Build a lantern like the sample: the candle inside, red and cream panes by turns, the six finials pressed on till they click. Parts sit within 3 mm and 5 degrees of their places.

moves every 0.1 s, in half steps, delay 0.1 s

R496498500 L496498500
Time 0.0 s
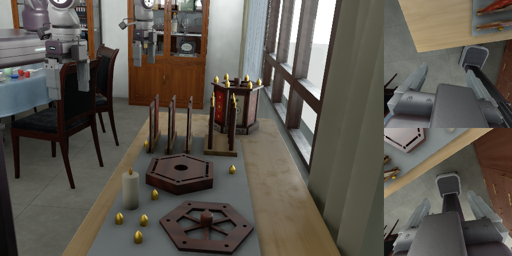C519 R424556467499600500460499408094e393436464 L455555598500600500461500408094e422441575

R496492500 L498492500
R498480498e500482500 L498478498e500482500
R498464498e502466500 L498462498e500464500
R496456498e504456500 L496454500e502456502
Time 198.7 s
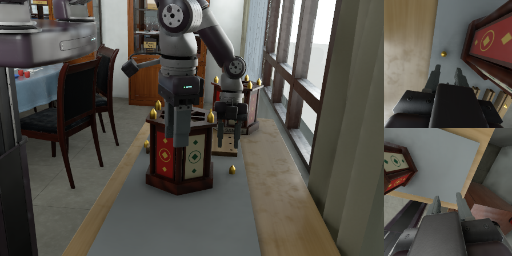C519 R493562411500600501536501407040e461444421 L531598493498597477400500506037e484494518

L511520471
L503510488
hold
hold
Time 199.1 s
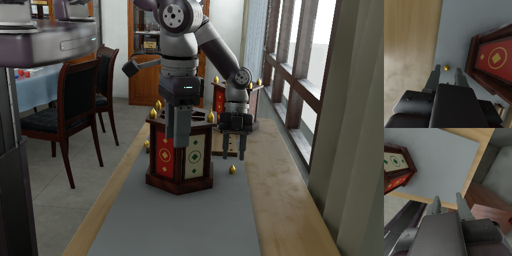C519 R493562411499600501537501407040e461444421 L534603486498595469400500507037e483504517

hold
hold
hold
hold
R500498504
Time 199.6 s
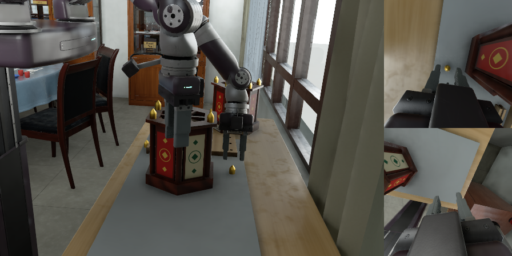C519 R493562411499600501537501407040e461444421 L534603486499595469400501507037e483504517

hold
hold
hold
L496518502498500500500
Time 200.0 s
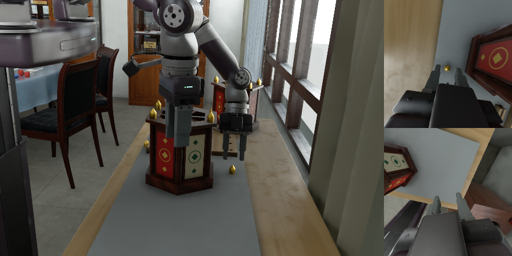C519 R493562411499600500537501407040e461444422 L534603486499595469400501507037e483504517

L496536500498500502500
L496544500498500502500
L498536502
L498522502
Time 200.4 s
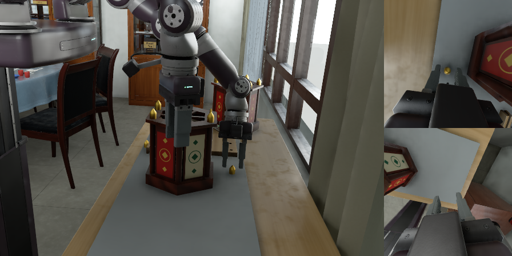C519 R493562411499600501537501407040e461444422 L534610486497595468400500507037e482512518

hold
hold
L496498502500500498471
hold
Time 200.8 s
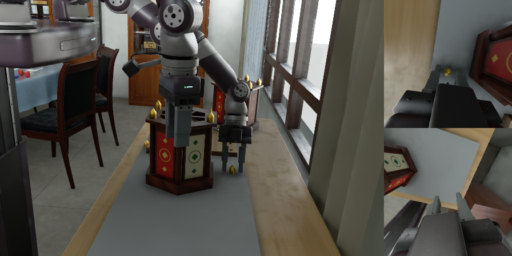C519 R493562411499600501537501407040e461444422 L534612486498595468400500507037e481517518

L498496502
hold
hold
hold
L498474504
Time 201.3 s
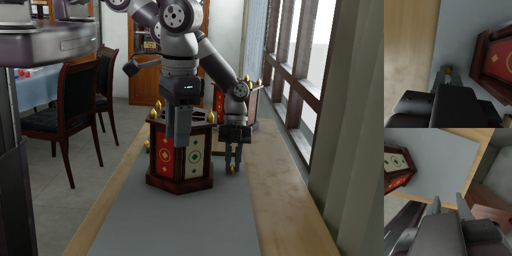C519 R493562411499600501537501407040e461444422 L534612486498595468400501507017e481516518

L497446506
L497418512
L494404517
L496394518
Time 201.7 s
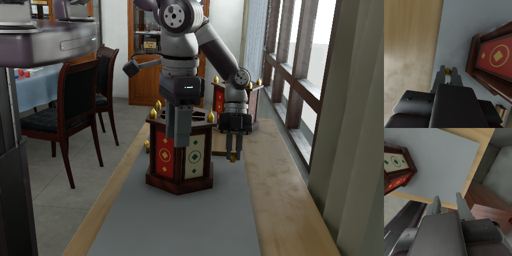C519 R493562411499600501537501407040e461444422 L534601487499595467400502507017e483504518

L495392513500502504500
L489392507
L480394500
L463400492500500502500
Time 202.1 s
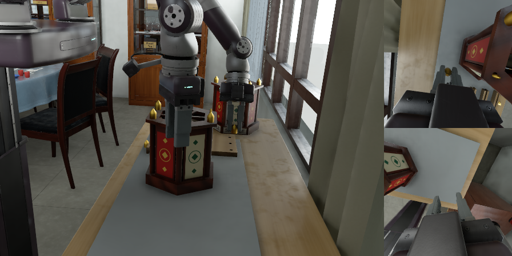C519 R493562411499600501537501407040e461444422 L534582490499594467400501507017e483482520

L447410486
L435430483
L431450483
L443472486
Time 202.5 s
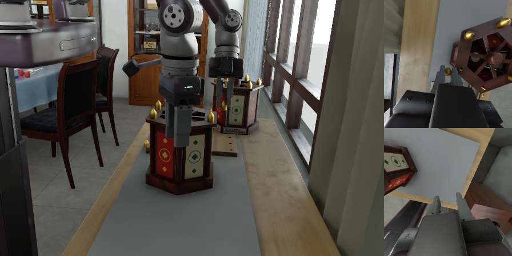C519 R493562411499600501537501407040e461444422 L523563487499594467400501507017e476462519

L459488490
L476500495
L490502499
hold
